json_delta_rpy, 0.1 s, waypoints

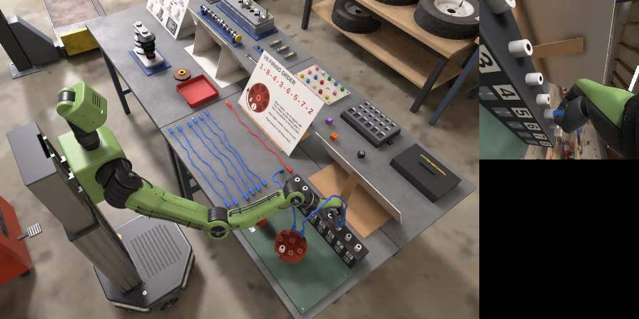R 654 -610 963, 4 -73 -68, 99 -5 12, 0, tips 14 43 121, 14 68 126, 7 45 63, -10 43 56. Base. Camera 56 -858 2113, 33 48 -81, 83 -56 0

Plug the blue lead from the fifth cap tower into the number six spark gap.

{"arm": {"position": {"x": -1.8, "y": -3.3, "z": -9.3}, "rotation": {"roll": 0.6, "pitch": 1.1, "yaw": -0.1}, "thumb": {"thumb_x": 5.7, "thumb_y": 30.1, "thumb_z": -18.0}, "index": {"index_x": 9.8, "index_y": -46.8, "index_z": -24.5}, "middle": {"middle_x": 0.0, "middle_y": 0.0, "middle_z": -0.1}, "ring": {"ring_x": 0.1, "ring_y": -0.5, "ring_z": -0.4}}, "base": {"forward": -0.1, "left": 0.0, "turn_left": 0.0}}
